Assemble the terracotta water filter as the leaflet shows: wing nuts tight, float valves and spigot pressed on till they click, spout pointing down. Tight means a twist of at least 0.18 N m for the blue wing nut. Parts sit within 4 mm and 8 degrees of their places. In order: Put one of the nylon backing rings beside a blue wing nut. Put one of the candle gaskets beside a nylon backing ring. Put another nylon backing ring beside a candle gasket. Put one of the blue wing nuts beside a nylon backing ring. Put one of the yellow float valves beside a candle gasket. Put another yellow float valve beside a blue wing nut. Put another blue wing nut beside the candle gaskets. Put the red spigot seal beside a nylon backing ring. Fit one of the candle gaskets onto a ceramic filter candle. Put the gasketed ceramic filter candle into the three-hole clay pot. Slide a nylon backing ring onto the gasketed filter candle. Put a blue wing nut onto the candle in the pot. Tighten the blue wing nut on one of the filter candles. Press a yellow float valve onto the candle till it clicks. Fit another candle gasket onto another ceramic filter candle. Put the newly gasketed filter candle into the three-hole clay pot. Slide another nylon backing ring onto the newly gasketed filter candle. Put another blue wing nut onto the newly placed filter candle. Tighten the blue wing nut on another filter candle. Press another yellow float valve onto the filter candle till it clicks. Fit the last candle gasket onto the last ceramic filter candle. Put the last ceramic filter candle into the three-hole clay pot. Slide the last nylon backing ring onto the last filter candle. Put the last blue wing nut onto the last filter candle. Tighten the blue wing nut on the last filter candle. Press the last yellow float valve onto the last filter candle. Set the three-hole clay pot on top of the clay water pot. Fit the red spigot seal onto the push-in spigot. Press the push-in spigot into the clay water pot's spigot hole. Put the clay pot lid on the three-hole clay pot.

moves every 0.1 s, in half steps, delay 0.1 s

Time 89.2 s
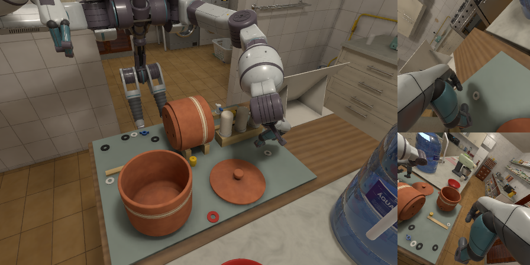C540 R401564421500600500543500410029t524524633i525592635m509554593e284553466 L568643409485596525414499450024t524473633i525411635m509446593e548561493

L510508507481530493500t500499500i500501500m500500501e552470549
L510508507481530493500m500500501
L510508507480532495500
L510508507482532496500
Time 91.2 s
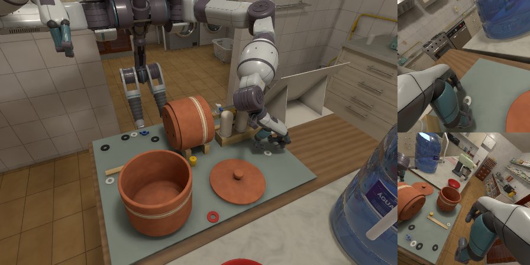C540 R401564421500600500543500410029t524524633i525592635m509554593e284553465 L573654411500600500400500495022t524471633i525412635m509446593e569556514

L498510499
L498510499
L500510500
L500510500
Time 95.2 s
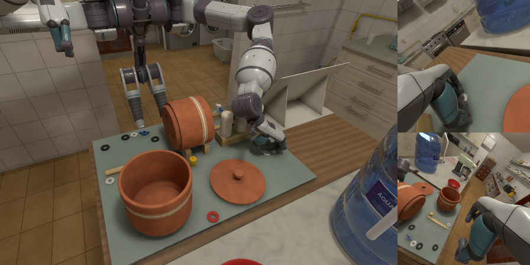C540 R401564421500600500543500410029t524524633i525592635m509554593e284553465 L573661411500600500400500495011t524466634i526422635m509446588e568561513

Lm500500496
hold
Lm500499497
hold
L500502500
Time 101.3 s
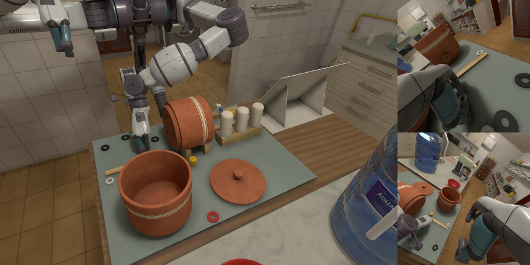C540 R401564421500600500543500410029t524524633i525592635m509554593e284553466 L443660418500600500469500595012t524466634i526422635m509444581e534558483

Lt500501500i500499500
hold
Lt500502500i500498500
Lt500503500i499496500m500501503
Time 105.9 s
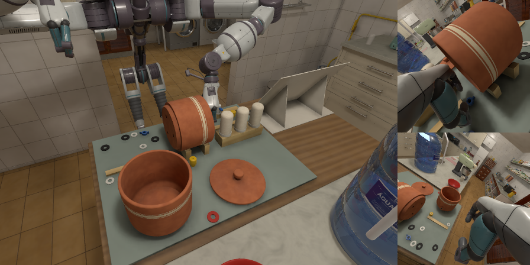C540 R401564421500600500543500410029t524524633i525592635m509554593e284553466 L512650451500600500485500599020t524470633i525413635m509446593e587551551

hold
hold
hold
L498500499
L498504499
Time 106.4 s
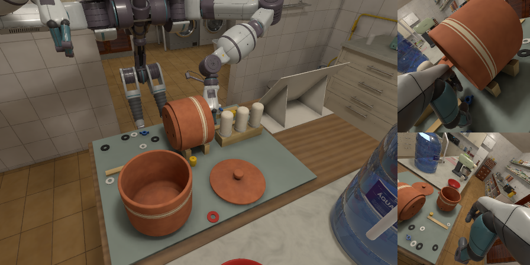C540 R401564421500600500543500410029t524524633i525592635m509554593e284553466 L512652451500600500485500599020t524470633i525413635m509446593e587553550

L499508497
L501510498
L498510499
L498510499
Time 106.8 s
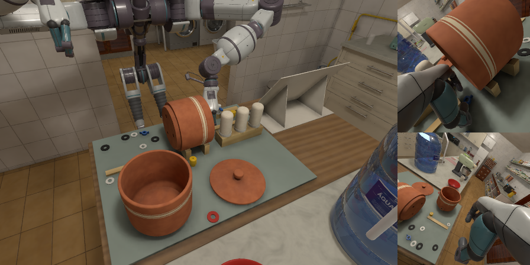C540 R401564421500600500543500410029t524524633i525592635m509554593e284553466 L512654450500600500485500599020t524470633i525413635m509446593e587554550

L498508499
L499508497
L499510497
L500510500
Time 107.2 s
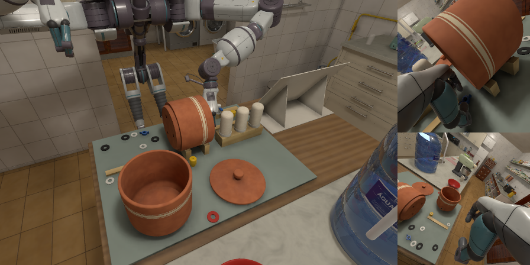C540 R401564421500600500543500410029t524524633i525592635m509554593e284553466 L512656450500600500485500599020t524470633i525413635m509446593e587555549

L500510500
L500510500
L500510500
L500510500
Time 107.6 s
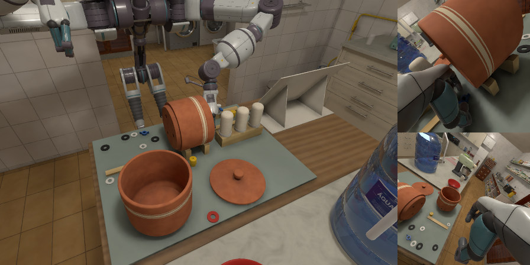C540 R401564421500600500543500410029t524524633i525592635m509554593e284553466 L512658450500600500485500599020t524470633i525413635m509446593e587557548

L500508500
L500508500
L500506500e498496495
L500506500
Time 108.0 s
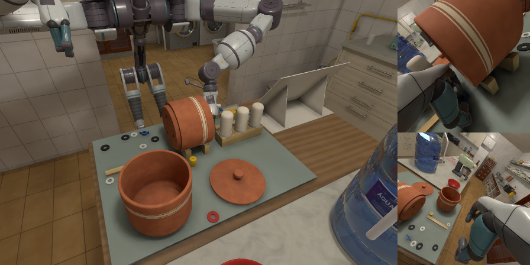C540 R401564421500600500543500410029t524524633i525592635m509554593e284553466 L512659450500600500485500599020t524470633i525413635m509446593e587558548

L500504500
L500504500
L500504500
L501504498
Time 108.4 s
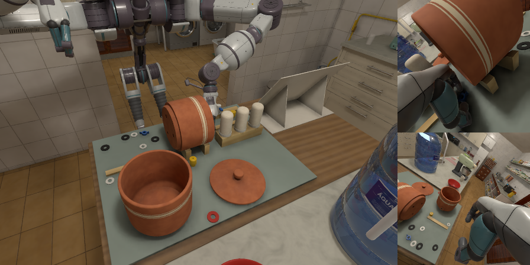C540 R401564421500600500543500410029t524524633i525592635m509554593e284553466 L512660450500600500485500599020t524470633i525414635m509446593e587558547

L500506500
L500500500i500500501
hold
hold
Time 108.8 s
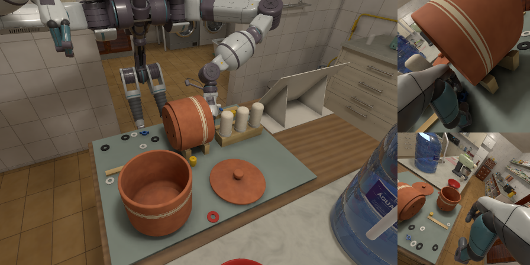C540 R401564421500600500543500410029t524524633i525592635m509554593e284553466 L512660450500600500485500599019t524470633i525414635m509446593e587558547

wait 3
Lt500498500i500503500
Lt500495500i500505500
hold
Li500505500
Li500505500
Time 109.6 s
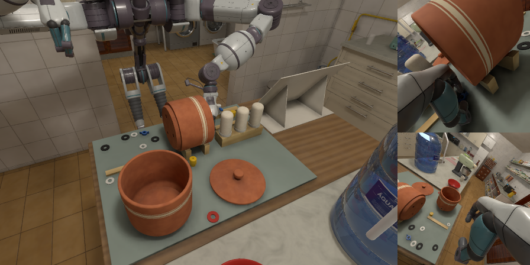C540 R401564421500600500543500410029t524524633i525592635m509554593e284553466 L512660450500600500485500599013t524466633i526418635m509446593e587558547

Lt500499500
Lt500498500i500505500
Lt500497500i500504500
Lt500501500i500500501
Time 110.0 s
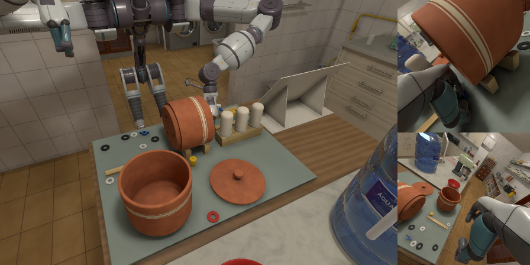C540 R401564421500600500543500410029t524524633i525592635m509554593e284553466 L512660450500600500485500599009t524464633i526423635m509446593e587558547

Lt500499499i500502499m500500498
Lt501496498i501504498m500501496
L500502500t501493497i501505497
L500502500t501494498m500500496
Lt501493498i501506498m500500496
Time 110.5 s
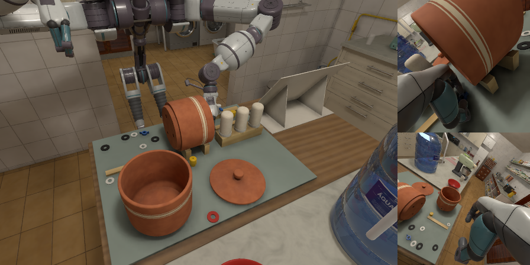C540 R401564421500600500543500410029t524524633i525592635m509554593e284553466 L512661450500600500485500599007t524463632i527425634m509447590e587558547

L500502500m500500496
Lm500500496
Lm500500496
hold
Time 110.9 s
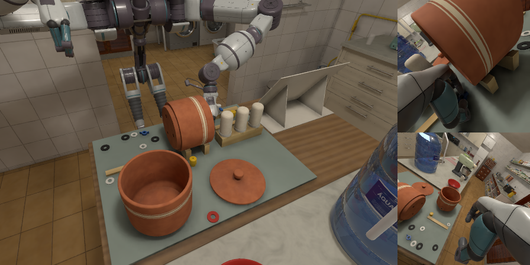C540 R401564421500600500543500410029t524524633i525592635m509554593e284553466 L512661450500600500485500599007t524463632i527425635m509446585e587558547

Lm500500496
hold
hold
L500492500m500499498
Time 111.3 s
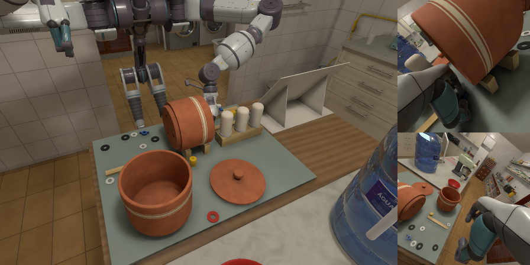C540 R401564421500600500543500410029t524524633i525592635m509554593e284553466 L512661450500600500485500599007t524463632i527425635m509446580e587558547

L500480500
L500460500
L500442504e505466518
L503420517498500504500e507452537
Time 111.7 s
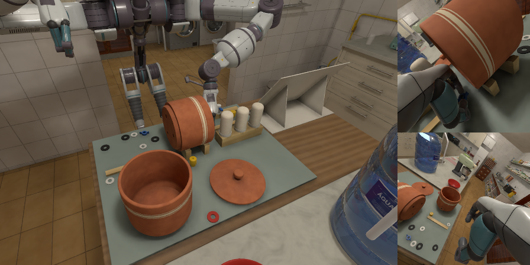C540 R401564421500600500543500410029t524524633i525592635m509554593e284553466 L512655450500600499485500599007t524462633i527425635m509445579e587556549

L506406529498500508500
L506402538498502510500
L501400540498502510500e512460577
L489400537498502508500e507456561
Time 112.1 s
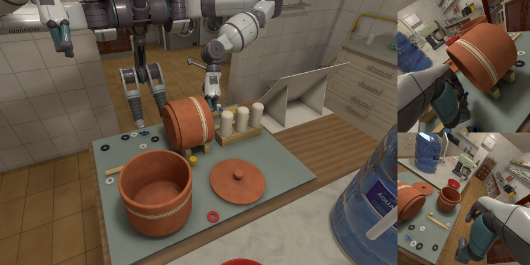C540 R401564421500600500543500410029t524524633i525592635m509554593e284553466 L512636456495600497485502599007t524462633i527425635m509445579e589548560

L475400530499504506500e499458544
L457406521500506504500e494454517
L442414510500506504500
L425430495502504501500
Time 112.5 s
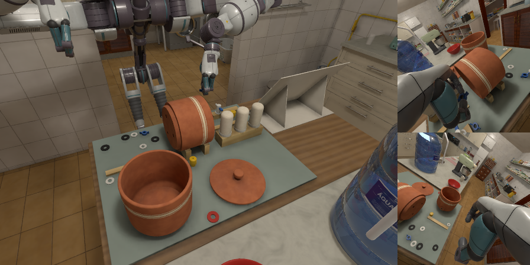C540 R401564421500600500543500410029t524524633i525592635m509554593e284553466 L506616462490599496488503599007t524462633i527425635m509445579e590539570

L412444480503506499500e472448418
L404468470501506498500e461450395
L400486464499506497500e453460385
L398500458500504496500e447468375
